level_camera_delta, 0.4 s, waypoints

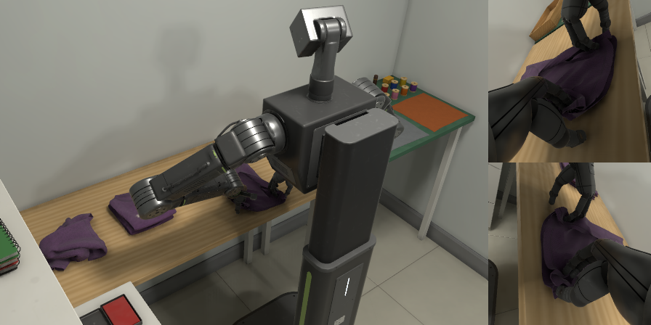R 168 1164 1405, 0 100 0, -100 0 10, 20, tips 13 24 104, 17 55 105, 4 58 105, -10 52 102, -24 54 92. L 25 1163 1334, 0 100 0, -24 0 -97, 38, tips 12 -14 105, 17 -64 105, 3 -65 105, -11 -65 102, -23 -67 92. Base. Camera 1181, 2 59 81, 100 -3 0

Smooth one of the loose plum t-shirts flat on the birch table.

R511465527500487500512t500491501i500509501m500505500r500511500l500509500 L475467487500514500499t500500500i500500500m500500500r500500500l500500500 B500500500
